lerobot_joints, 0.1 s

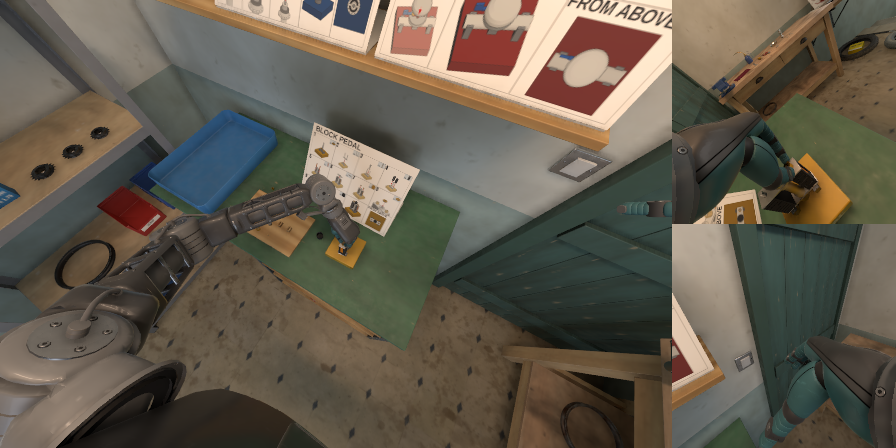R joints 113 61 -84 120 -115 98 -55, 539 -258 612, 49 29 -82, 50 -87 0, 96, tips 15 -12 123, 21 106 124, 4 106 125, -13 107 122. L joints 31 39 -46 92 83 -75 -71, 465 150 141, 1 0 -100, 20 98 0, 0, tips 16 -36 124, 16 -58 125, 7 -44 64, -10 -42 57. Torso joints 522. Base. Head 31 64. Camera 214 32 845, 38 22 -90, 51 -86 0
{"right_j1.pos": 113.3, "right_j2.pos": 60.8, "right_j3.pos": -83.6, "right_j4.pos": 120.5, "right_j5.pos": -115.4, "right_j6.pos": 98.4, "right_j7.pos": -55.5, "right_grip.pos": 100, "right_thumb_x.pos": 15.0, "right_thumb_y.pos": -12.0, "right_thumb_z.pos": 123.1, "right_index_x.pos": 21.1, "right_index_y.pos": 105.7, "right_index_z.pos": 124.2, "right_middle_x.pos": 3.9, "right_middle_y.pos": 106.3, "right_middle_z.pos": 125.3, "right_ring_x.pos": -12.5, "right_ring_y.pos": 106.7, "right_ring_z.pos": 121.6, "left_j1.pos": 31.1, "left_j2.pos": 38.6, "left_j3.pos": -45.6, "left_j4.pos": 91.5, "left_j5.pos": 82.5, "left_j6.pos": -75.3, "left_j7.pos": -71.2, "left_grip.pos": 0, "left_thumb_x.pos": 16.3, "left_thumb_y.pos": -36.2, "left_thumb_z.pos": 123.6, "left_index_x.pos": 16.2, "left_index_y.pos": -57.6, "left_index_z.pos": 124.8, "left_middle_x.pos": 6.6, "left_middle_y.pos": -43.7, "left_middle_z.pos": 64.2, "left_ring_x.pos": -9.9, "left_ring_y.pos": -42.1, "left_ring_z.pos": 56.8, "t1.pos": 521.8, "forward.pos": 0.0, "left.pos": 0.0, "turn_left.pos": 0.0, "pan.pos": 30.5, "tilt.pos": 63.9}

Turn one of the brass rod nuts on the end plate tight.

{"right_j1.pos": 113.2, "right_j2.pos": 60.9, "right_j3.pos": -83.7, "right_j4.pos": 120.7, "right_j5.pos": -115.5, "right_j6.pos": 98.3, "right_j7.pos": -55.4, "right_grip.pos": 100, "right_thumb_x.pos": 14.9, "right_thumb_y.pos": -12.0, "right_thumb_z.pos": 123.1, "right_index_x.pos": 21.1, "right_index_y.pos": 105.6, "right_index_z.pos": 124.3, "right_middle_x.pos": 3.9, "right_middle_y.pos": 106.3, "right_middle_z.pos": 125.3, "right_ring_x.pos": -12.6, "right_ring_y.pos": 106.7, "right_ring_z.pos": 121.6, "left_j1.pos": 41.0, "left_j2.pos": 32.8, "left_j3.pos": -53.7, "left_j4.pos": 80.4, "left_j5.pos": 87.2, "left_j6.pos": -90.3, "left_j7.pos": -95.5, "left_grip.pos": 0, "left_thumb_x.pos": 15.9, "left_thumb_y.pos": -44.7, "left_thumb_z.pos": 120.6, "left_index_x.pos": 17.9, "left_index_y.pos": -48.1, "left_index_z.pos": 121.0, "left_middle_x.pos": 6.6, "left_middle_y.pos": -44.7, "left_middle_z.pos": 63.1, "left_ring_x.pos": -9.8, "left_ring_y.pos": -42.1, "left_ring_z.pos": 56.9, "t1.pos": 523.4, "forward.pos": 0.1, "left.pos": 0.1, "turn_left.pos": 0.0, "pan.pos": 30.5, "tilt.pos": 63.9}
